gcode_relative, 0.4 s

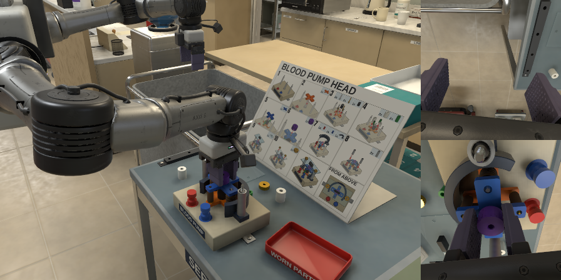R 429 -449 113, 0 0 -100, -97 -26 0, 28. L 519 -8 250, 0 0 -100, 0 -100 0, 94. Base. Camera 155 -1045 563, 33 81 -48, 92 -38 -1

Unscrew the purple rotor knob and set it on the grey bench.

T1 G91 G1 X0.4 Y-0.1 Z0.1 A0.1 B0.0 C47.8 S0.2
